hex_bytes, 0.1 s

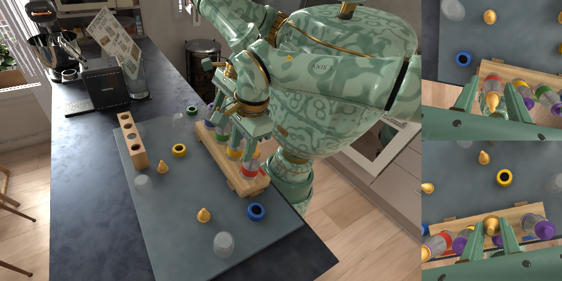R 35 392 529, -30 94 -16, -46 0 89, 25. L 88 376 363, 0 100 0, -45 0 89, 42. Base. Camera 572, 2 69 72, 100 -3 0

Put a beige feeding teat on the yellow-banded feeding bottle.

79D813821800800800E218C27C98B18008008009EB800800800
